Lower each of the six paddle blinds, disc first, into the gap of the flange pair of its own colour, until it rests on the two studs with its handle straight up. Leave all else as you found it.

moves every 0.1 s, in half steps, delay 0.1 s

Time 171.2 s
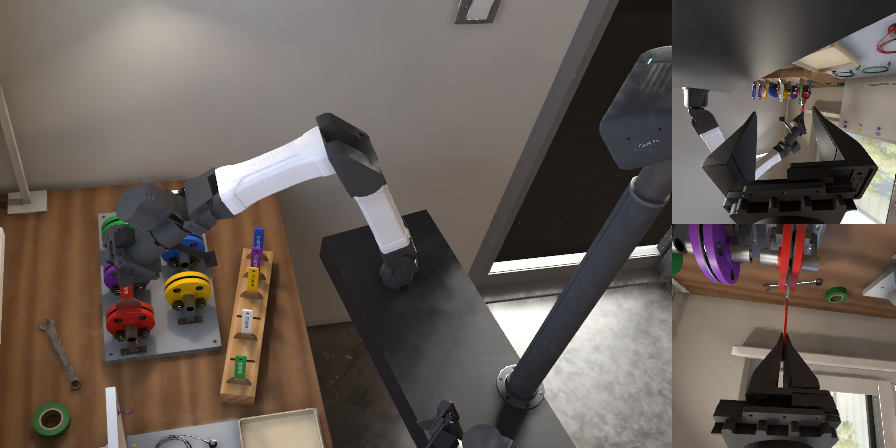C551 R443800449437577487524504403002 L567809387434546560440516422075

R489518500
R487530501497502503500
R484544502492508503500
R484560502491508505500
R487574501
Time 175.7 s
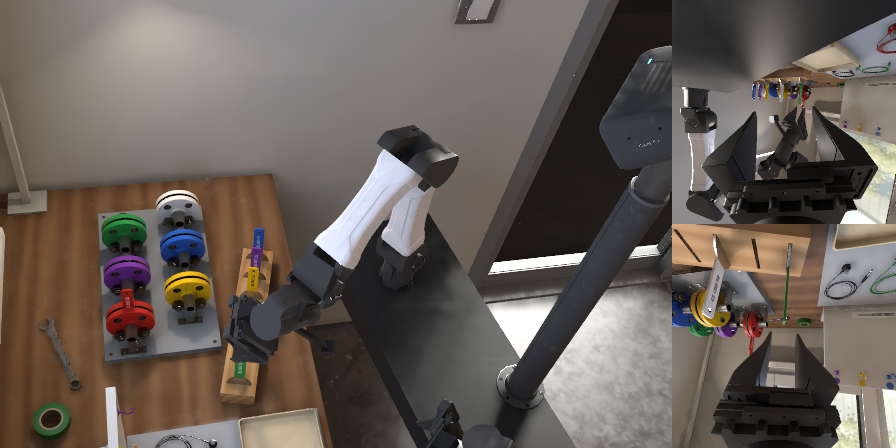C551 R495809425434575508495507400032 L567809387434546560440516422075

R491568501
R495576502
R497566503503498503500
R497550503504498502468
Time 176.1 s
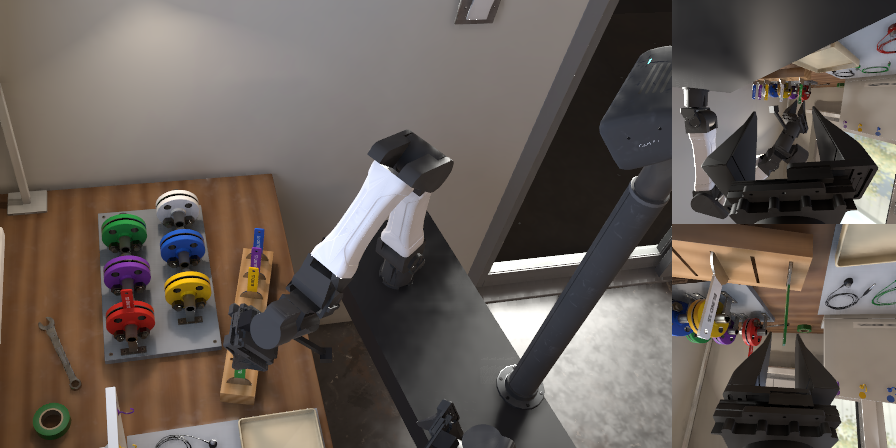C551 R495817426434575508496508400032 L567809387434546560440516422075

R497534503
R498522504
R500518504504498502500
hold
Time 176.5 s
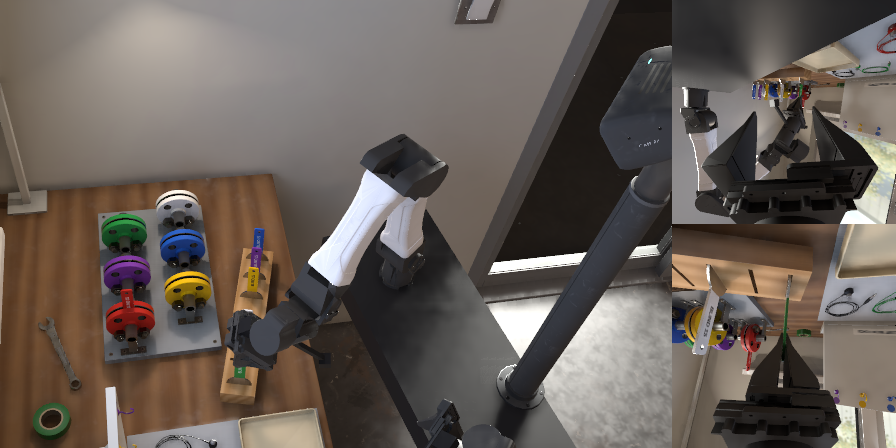C551 R495821426434575508497508400002 L567809387434546560440516422075

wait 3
R498476504504498502500
R497436501504494502500
R497404507503490497500
R492376514502484494500
R476366527500478496500
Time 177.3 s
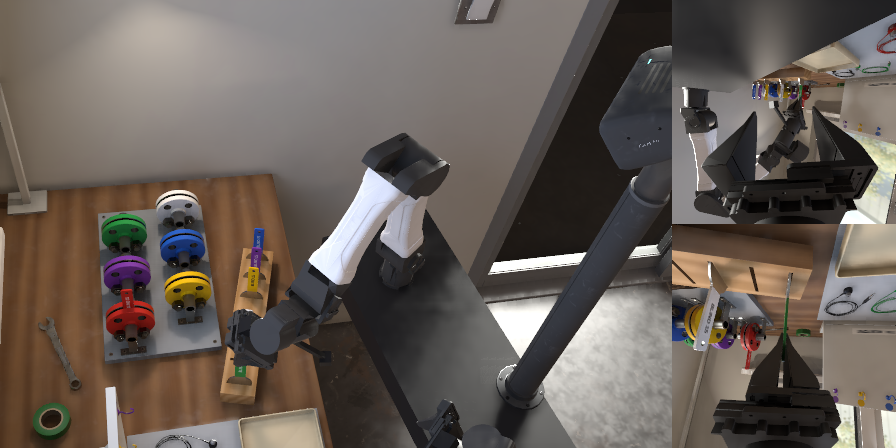C551 R495818426434575508498509400002 L567809387434546560440516422075

R457378545498474495500
R444396565498472495500
R435414577498470495500
R429434581499468493500
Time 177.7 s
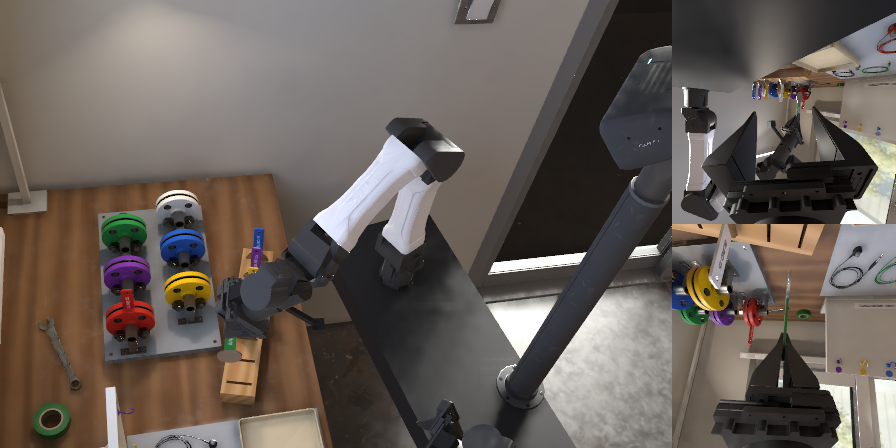C551 R489801431433575502503506400002 L567809387434546560440516422075

R422450582497468492500
R415454581496468494500
R411458582493470497500
R410468583494470498500
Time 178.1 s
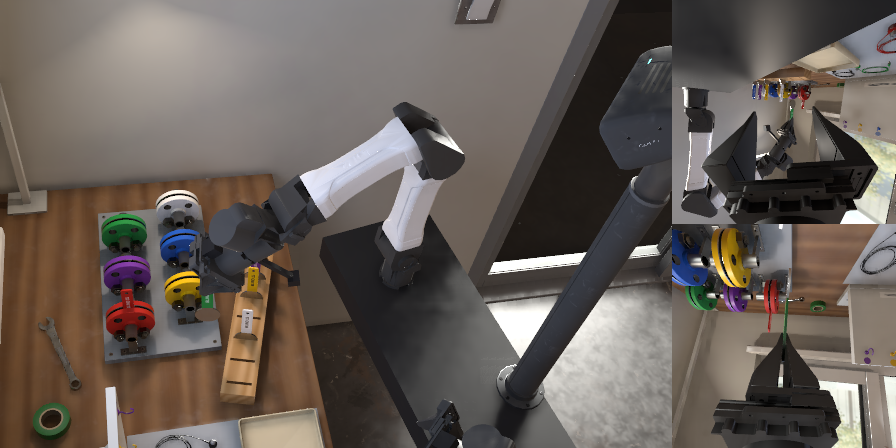C551 R477793446435576498510505401002 L567809387434546560440516422075

R415474588493472495500
R416476590495472496500
R414474590493474497500
R414474590494474498500
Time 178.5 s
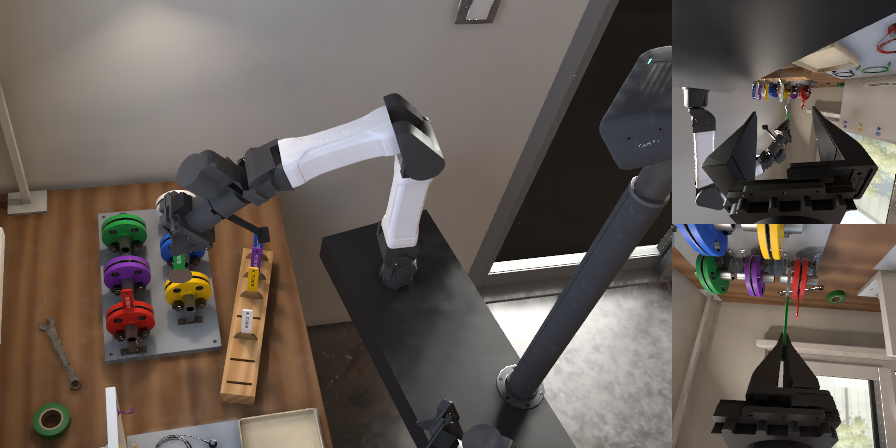C551 R463788461435576492516503401002 L567809387434546560440516422075

R418476591493476497500
R419482594
R424490598493480495500
R424500598
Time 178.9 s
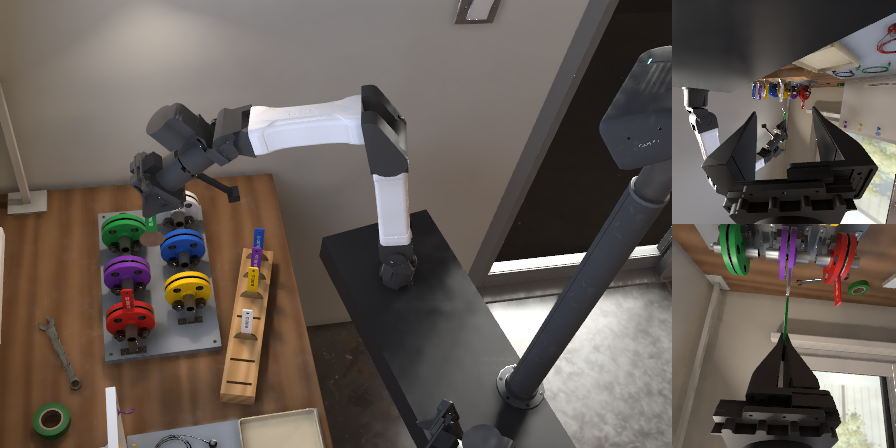C551 R449783477435575487521501402002 L567809387434546560440516422075

R428510593495486496500
R438522580497492497500
R450532561497494497500
R466546540497496497500
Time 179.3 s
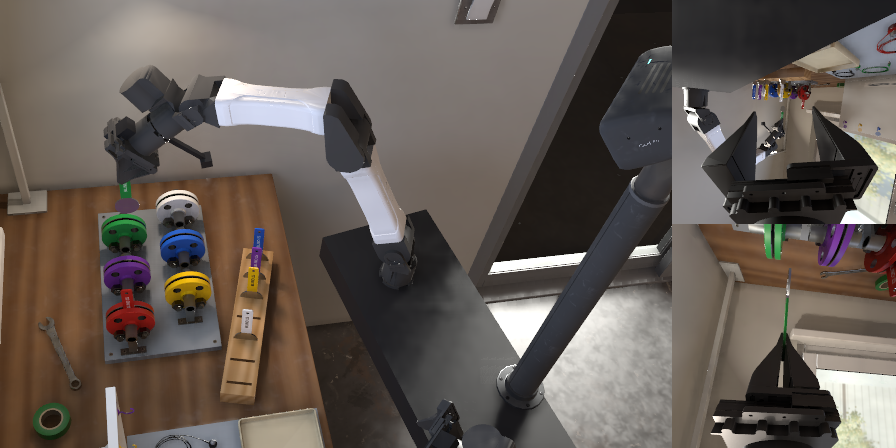C551 R436781493434573485523501403002 L567809387434546560440516422075

R475552524496498498500
R485546511
hold
hold
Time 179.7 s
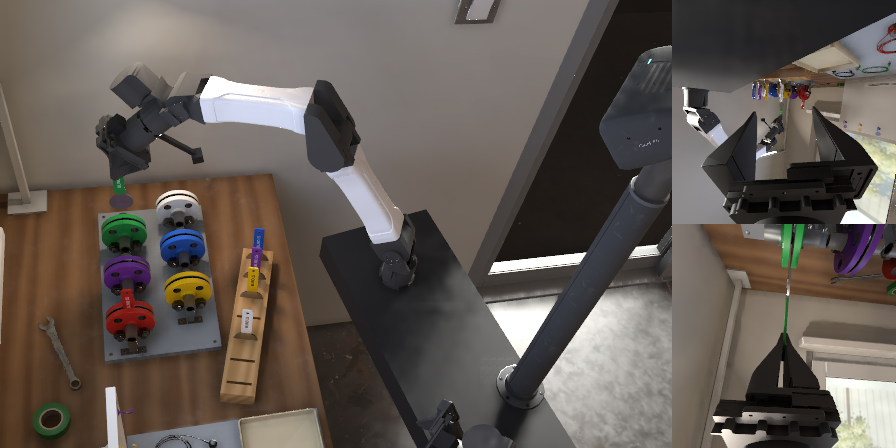C551 R433787499436575485523500403002 L567809387434546560440516422075

hold
R484496502498502514500
R480480500499504523500
R483484499
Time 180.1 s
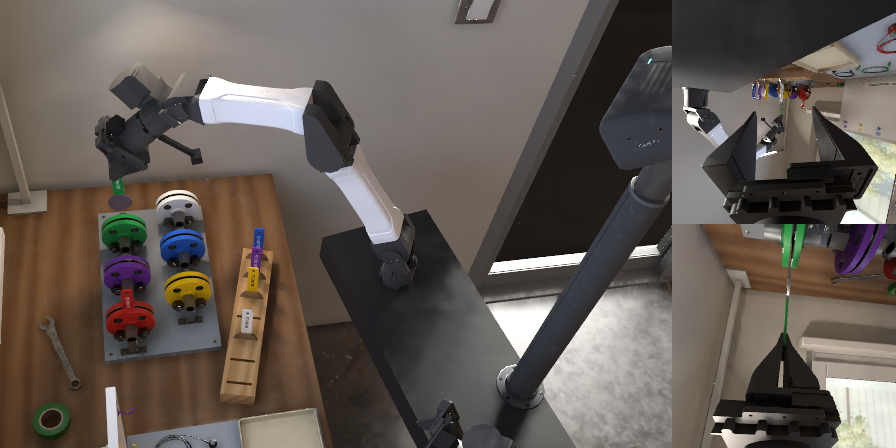C551 R432788499435575485523500403002 L567809387434546560440516422075

R485486500
R480496502499504517500
R478522501499502513500
R485538500498502506500
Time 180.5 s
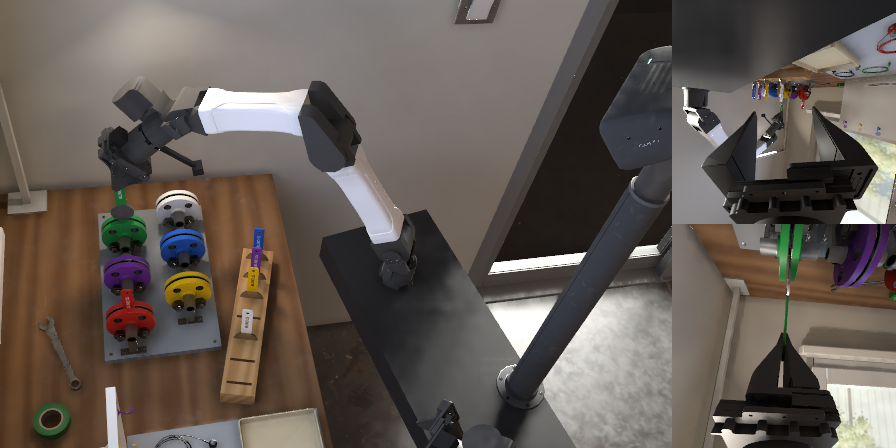C551 R432794499434574485522500402002 L567809387434546560440516422075

R491542501497502501500
R493534501
hold
hold
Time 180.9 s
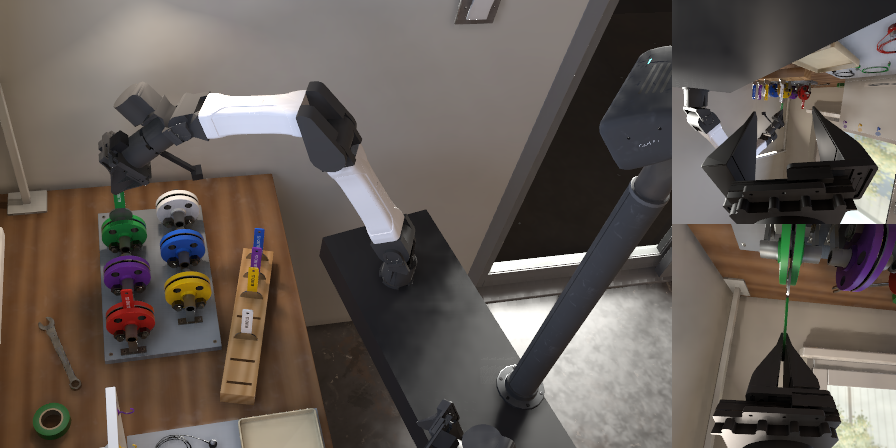C551 R432797499434573485521500402002 L567809387434546560440516422075

hold
R488536503498496504500
R486548507499492506500
R486566507501492507500
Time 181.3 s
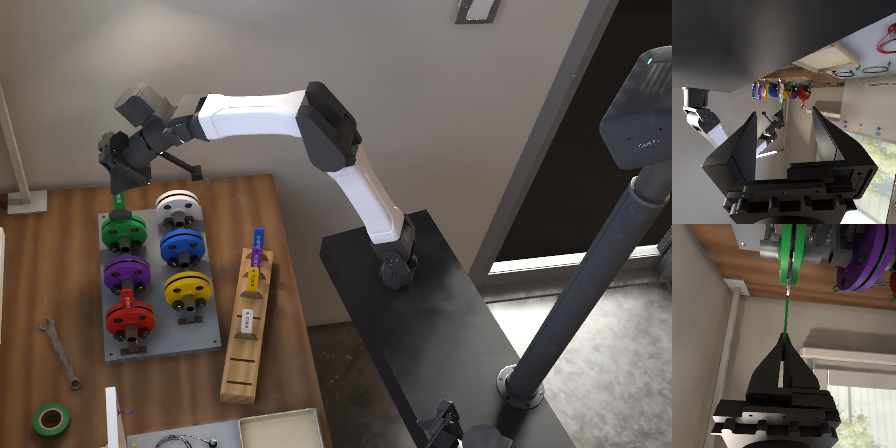C551 R432798499433573485521500402002 L567809387434546560440516422075

R488582508
R492588508501496503500
R499588506500498500500
R511588505499498493500
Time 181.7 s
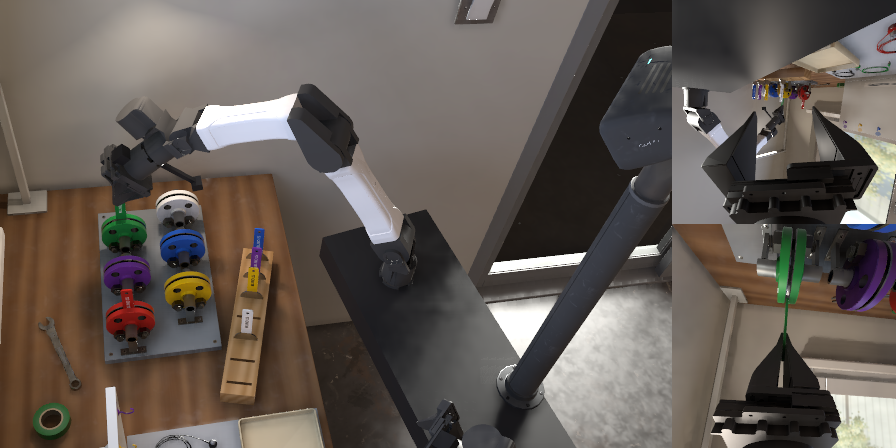C551 R432807499434573484523500403002 L567809387434546560440516422075

R521586502497498488500
R513560501497498492500
R507540503497498497500
R506536502499498497500
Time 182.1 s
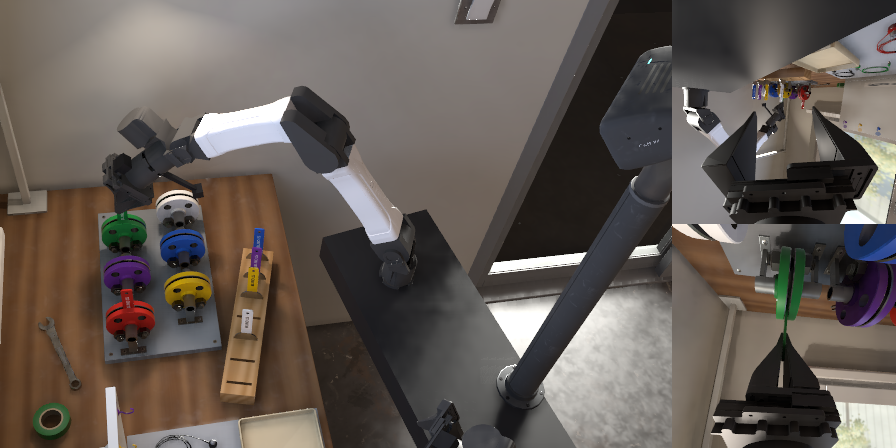C551 R432812499434574484523500403002 L567809387434546560440516422075

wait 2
R504526502499498497530
R504518502
hold
R502516501
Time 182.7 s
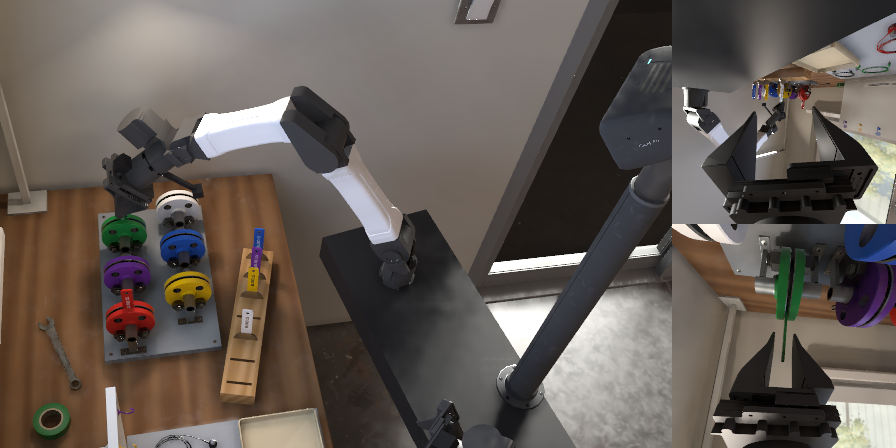C551 R432812499434573484523500403032 L567809387434546560440516422075

hold
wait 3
R517480507501508503500
R533448510504514506500
R567434496504520506500
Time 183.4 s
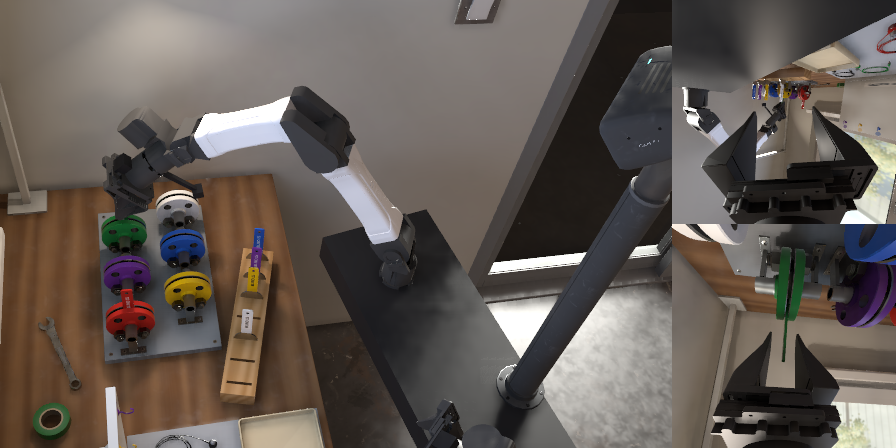C551 R433812499434573484523500403032 L567809387435546560440516422075

R595418482505524509500
R614416477507526509500
R626432475508530508500
R636460471506530502500
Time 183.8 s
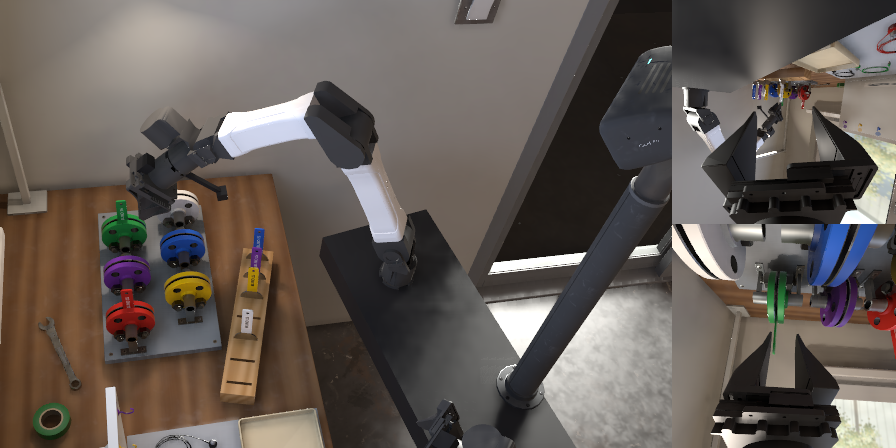C551 R447807496435575489516500401032 L567809387434546560440516422075

R646484469504530495500
R653500472503530488500
R654506474504528486500
R658506472504526486500
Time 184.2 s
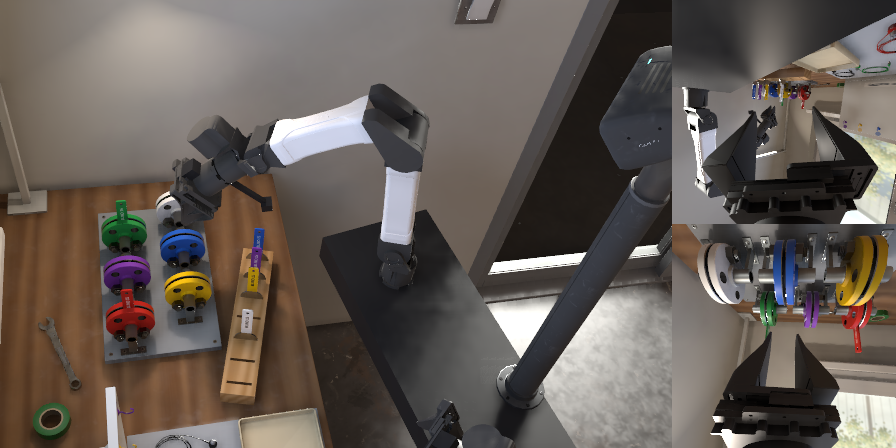C551 R469804490436577497505501400032 L567809387434546560440516422075

R665514470503522484500
R654522470
R631528473503512488500
R587530480502508494500
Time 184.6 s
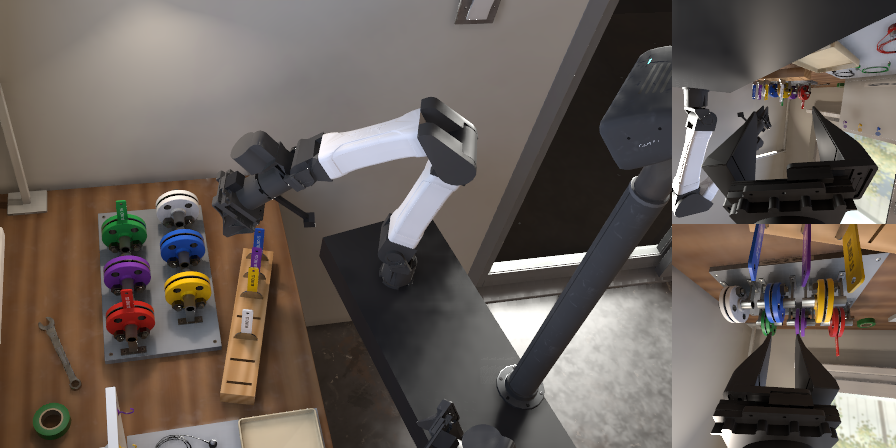C551 R489804485438579503497502400032 L567809387434546560440516422075

R549526486503504499500
R522518494502504501500
hold
hold
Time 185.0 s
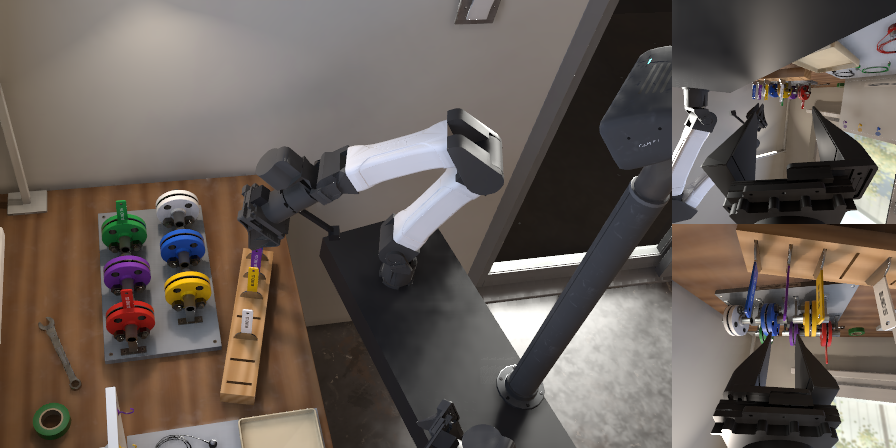C551 R500808482441580504496502400032 L567809387434546560440516422075

hold
R490522509503502508500
R487544516505502509500
R488568517
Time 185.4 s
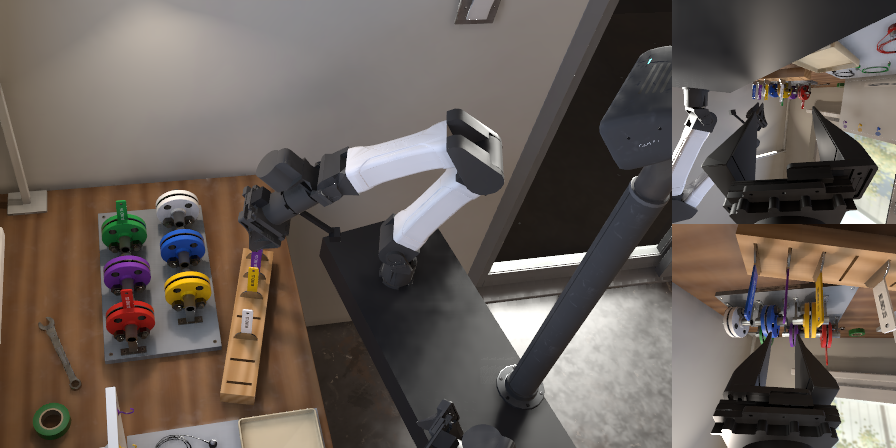C551 R500808482440580504496502400032 L567809387434546560440516422075

R494578515506500502500
R497568512504500502500
R498548510504500502468
R494528508
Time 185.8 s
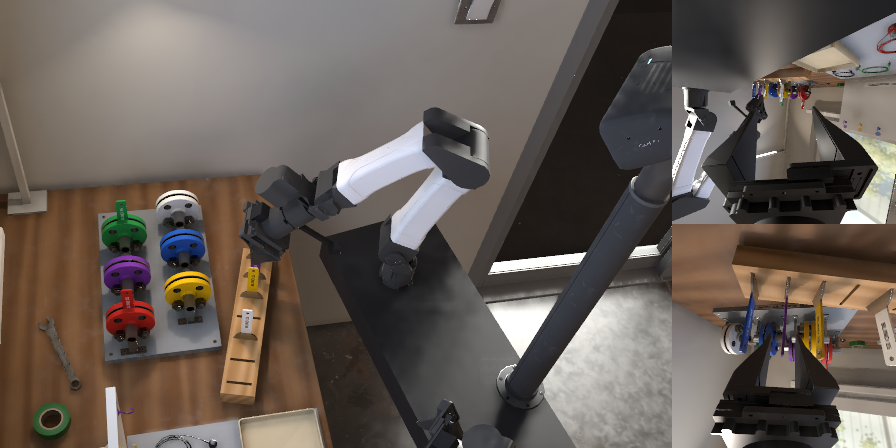C551 R501820483443582505496503400032 L567809387434546560440516422075

R494516508503500503500
R497512507
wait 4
R498480504504498500500
R496450498503496497500
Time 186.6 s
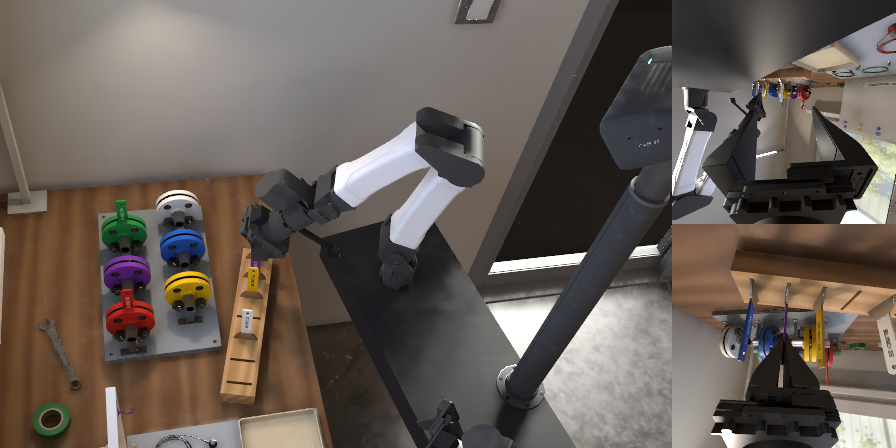C551 R501822483442582505496503400002 L567809387434546560440516422075

R487422490501492498500
R472400484498488499500
R445402477498482499500
R424418470496478494500
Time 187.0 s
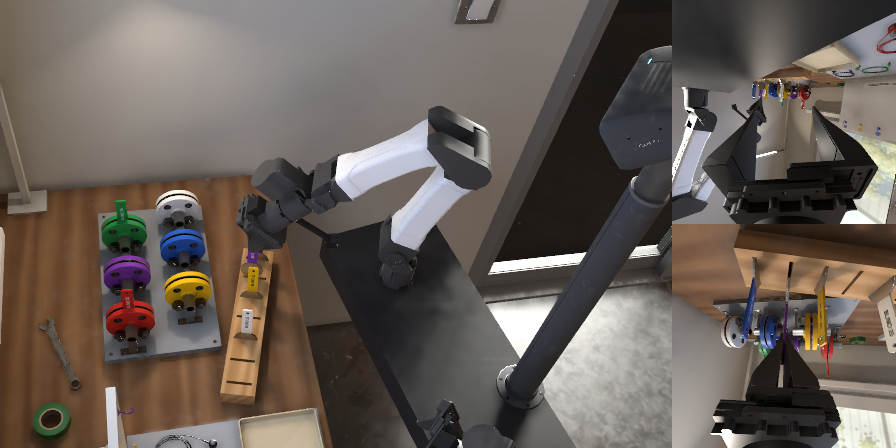C551 R498812483442581504497503400002 L567809387434546560440516422075

R403434463496472490500
R388448461497470488500
R382452461496468490500
R380452460495468491500
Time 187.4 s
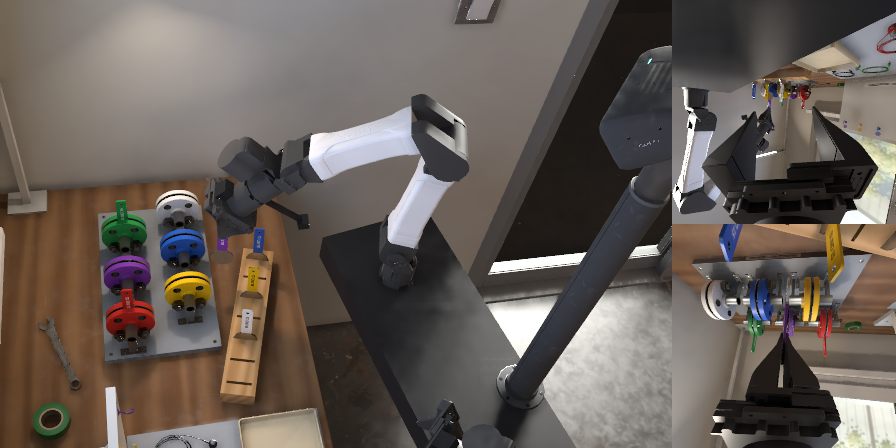C551 R482801480442582498507502400002 L567809387434546560440516422075

R379452464495470491500
R380458464495472491500
R382462465496474490500
R389468466498476490500
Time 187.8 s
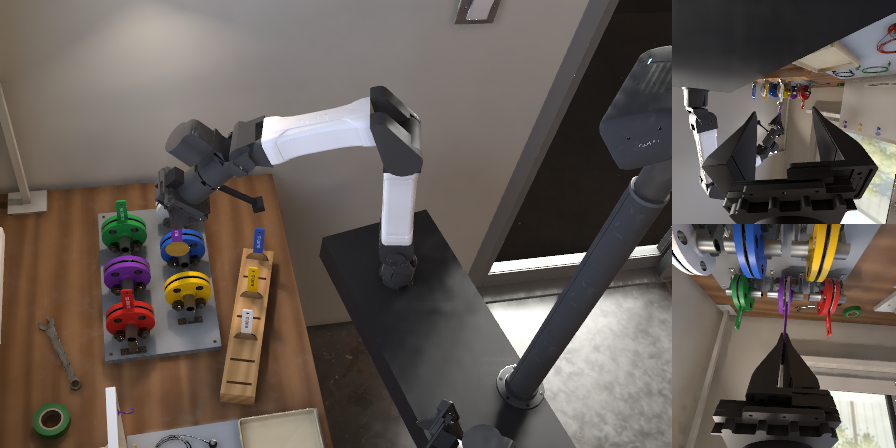C551 R460792476443581491517501402002 L567809387434546560440516422075

R400478468
R417488471499486493500
R443500476498490495500
R466510479498492495500
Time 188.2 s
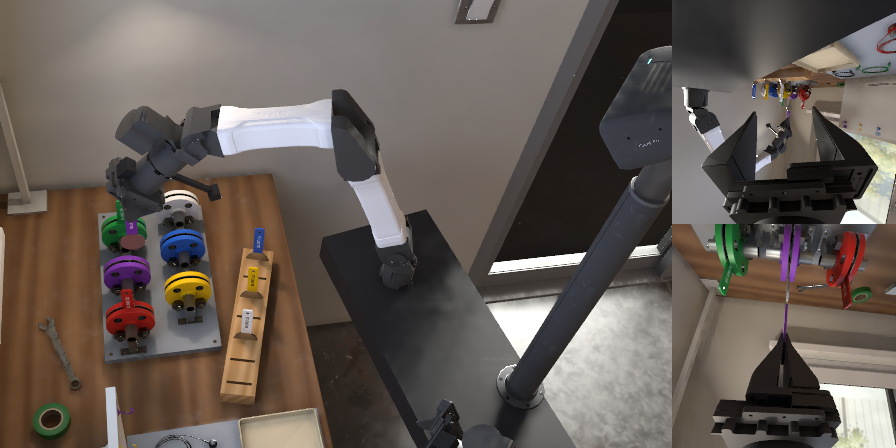C551 R442786474442580487524501403002 L567809387434546560440516422075

R484514482
hold
hold
hold
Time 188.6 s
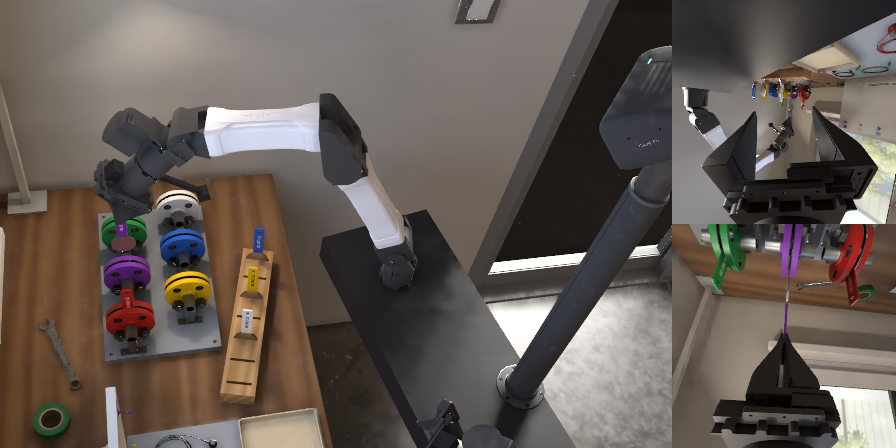C551 R439788473443581487524501403002 L567809387434546560440516422075

R488496488498496510500
R478492491498496519500
R478502491500496522500
R482518490498496519500
R487532490499498513500
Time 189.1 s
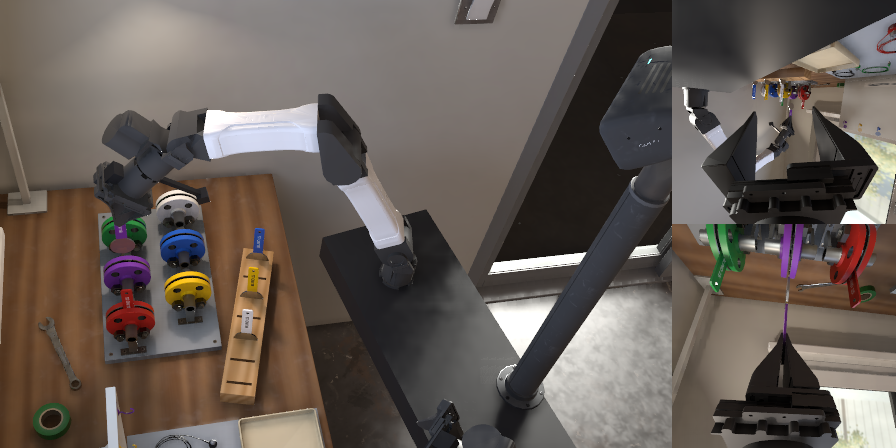C551 R439790473443581487524501403002 L567809387434546560440516422075

R486540492499498508500
R486534492498496506500
R489532491
R491526492
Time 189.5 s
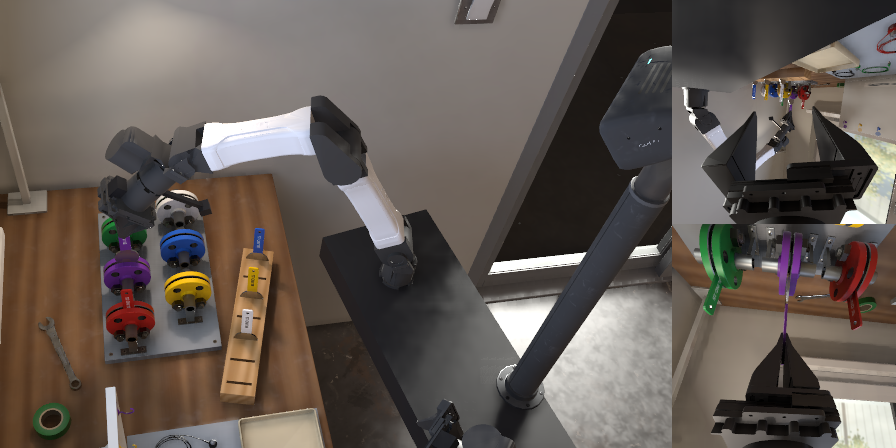C551 R440798474444582487524501403002 L567809387434546560440516422075

R491524492498496504500
hold
hold
R485528500496500505500
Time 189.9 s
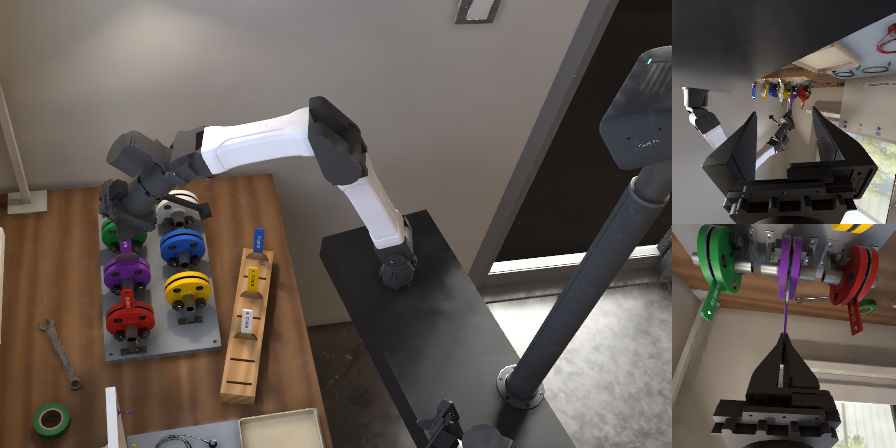C551 R440800474443581487524501403002 L567809387434546560440516422075

R482544506493504506500
R482562507493504506500
R485574505
R490582504493504501500
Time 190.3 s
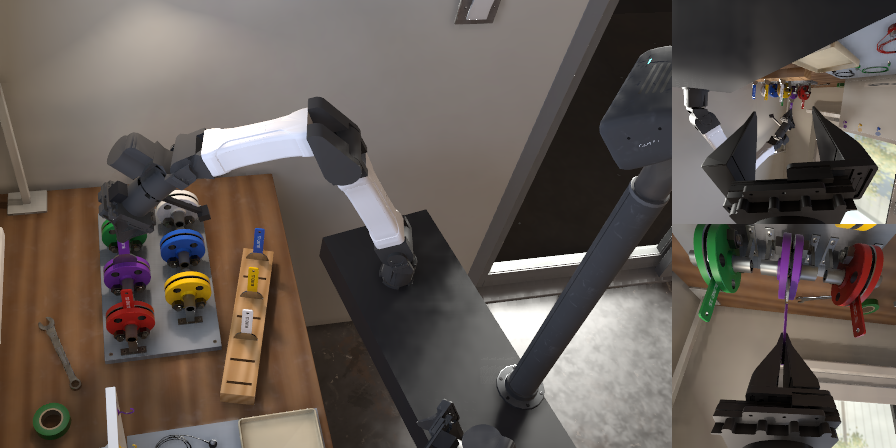C551 R439802474442580487523501403002 L567809387434546560440516422075

R497582503494504499500
R508582501494504493500
R517578501496502490500
R511556500497502492500
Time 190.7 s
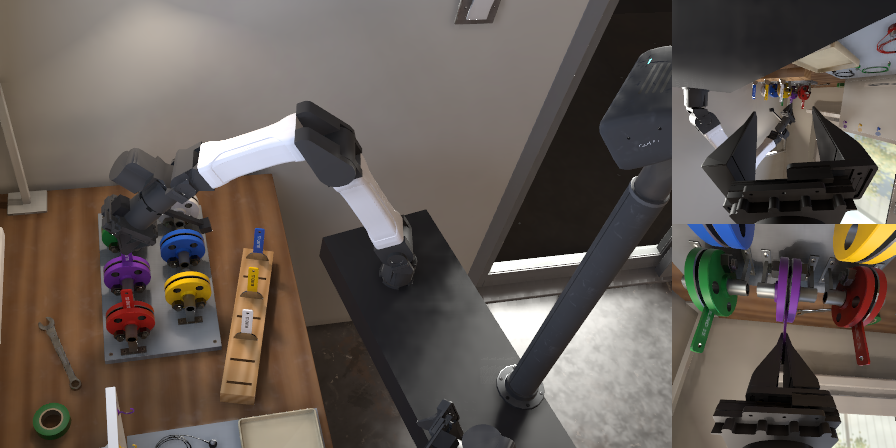C551 R440812475443581487522500403002 L567809387434546560440516422075

R506542501496502494500
R506536501496502494500
hold
hold
R506528501497502497530
R504520500
R504518500499500497500
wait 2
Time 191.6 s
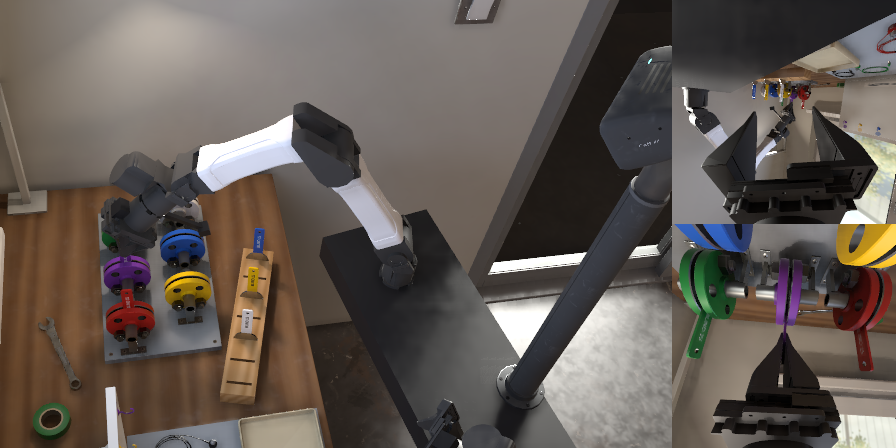C551 R439813475442581487522500403002 L567809387434546560440516422075

hold
hold
hold
R525496498500506496500
R545476495502510496500
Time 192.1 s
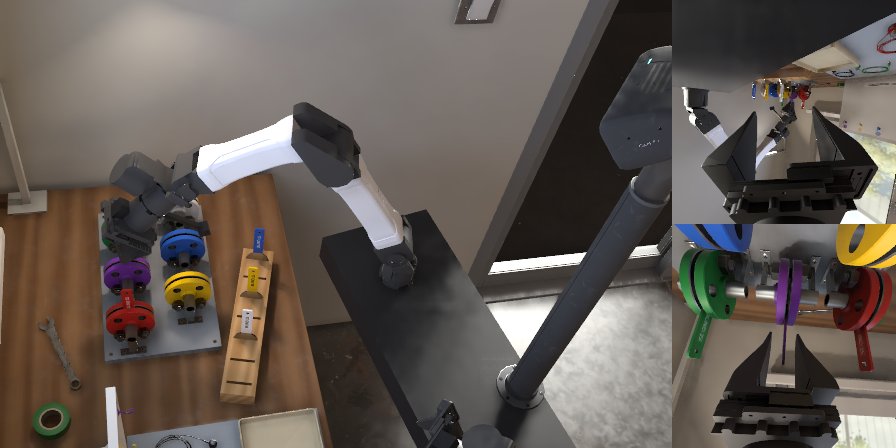C551 R439813475442581487522500403032 L567809387434546560440516422075

R567458496503516503500
R582436502503522512500
R595426501504526517500
R601434502504530521500
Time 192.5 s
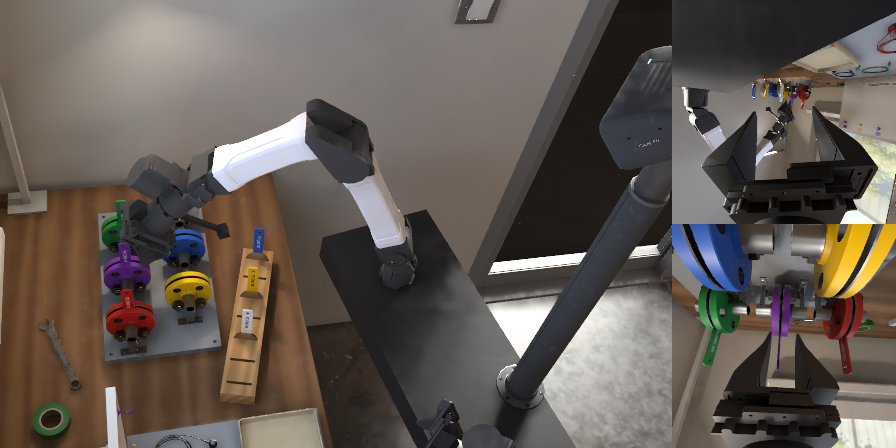C551 R451813474445583490518500402032 L567809387434546560440516422075

R610454503504532517500
R623476502505532509500
R632492502504530500500
R641502501504528495500
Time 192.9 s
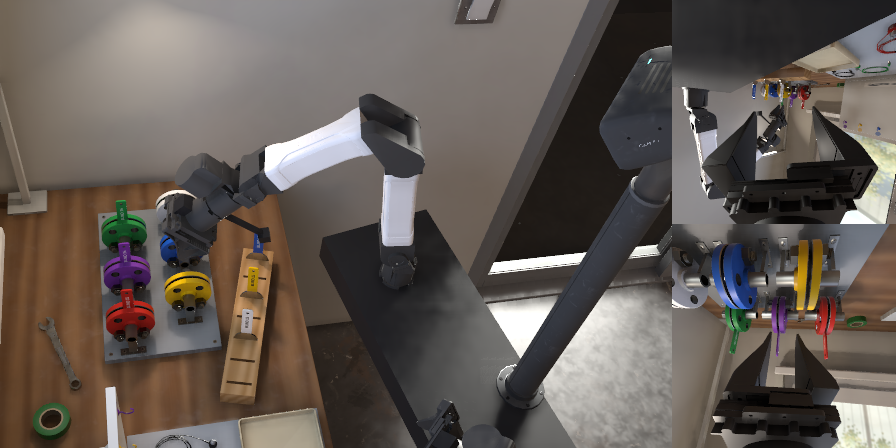C551 R469807474441581498506502400032 L567809387434546560440516422075

R641502501504526495500
R643504502504522495500
R628506500
R607512500504510495500
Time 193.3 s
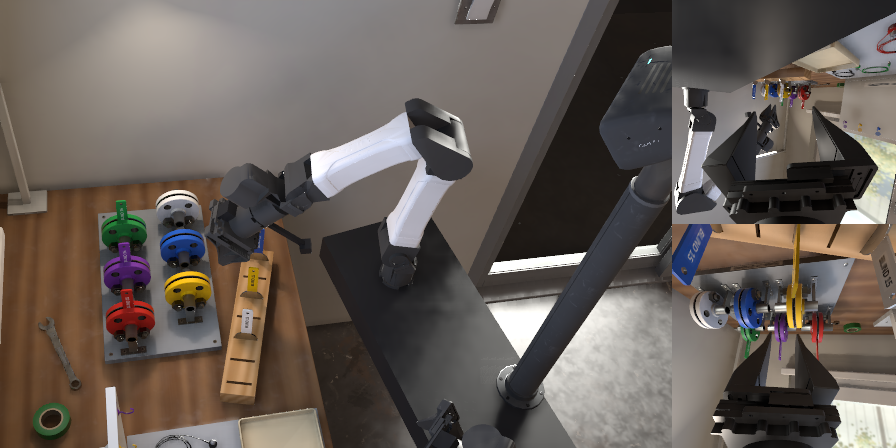C551 R488807472441581504497503400032 L567809387434546560440516422075

R570512499503506499500
R538512497501504503500
R520508498501502503500
R509504499
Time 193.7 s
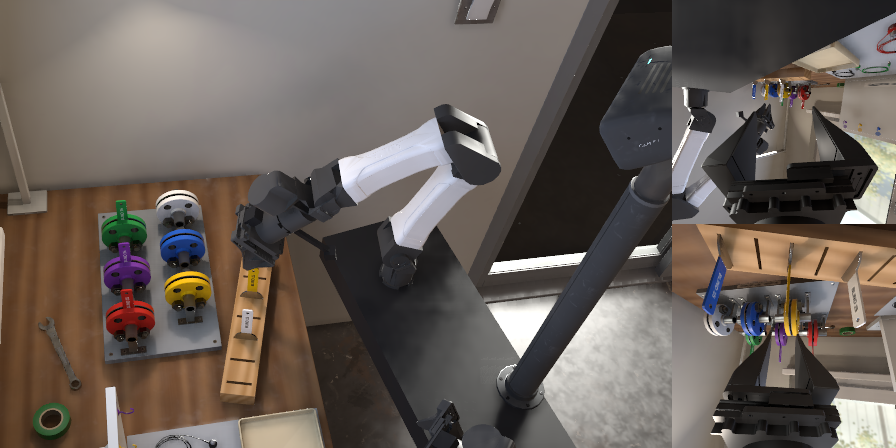C551 R498808472441581505496503400032 L567809387434546560440516422075

hold
hold
R493520501502500505500
R488542502503498508500
R491562501504496506500
